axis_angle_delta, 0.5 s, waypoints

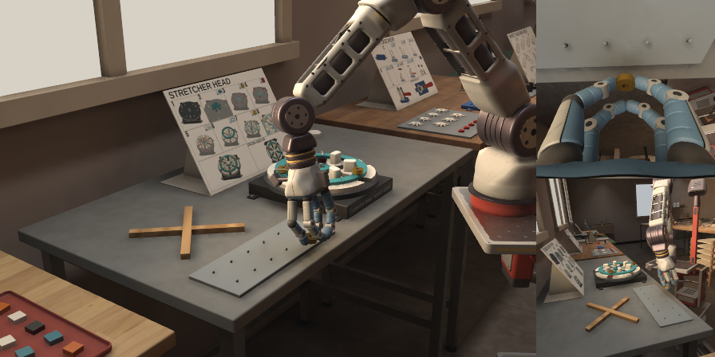R 758 290 49, -20 14 -97, -55 -83 -1, 21, tips 18 -18 146, 18 19 146, -18 6 142, -18 -5 142. Base. Camera 771 1427 584, 7 -94 -34, -100 -7 -2

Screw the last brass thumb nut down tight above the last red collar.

position: -0.7 -5.1 4.0; rotation: 0.03 0.05 1.00 18.0; gripper: 0.7; thumb: 0.0 1.7 -0.7; index: 0.0 -2.6 -1.2; middle: 0.0 -1.0 -0.5; ring: 0.0 1.1 -0.5
base: 0.0 0.0 0.0
